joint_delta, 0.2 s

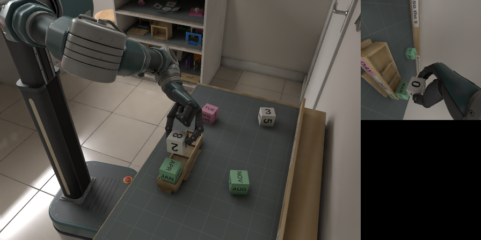R joints 99 34 -126 119 -139 112 -99, 485 -238 121, -7 -80 -59, 98 -16 9, 39, tips 14 17 124, 24 71 125, 6 71 125, -11 43 56, -22 42 51. Torso joints 717. Base. Camera 606 -775 658, -17 74 -66, 97 23 1

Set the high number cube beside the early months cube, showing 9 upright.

R489496495493490496510485t501518497i499491498m500492498r500500500l501499501 B500500500
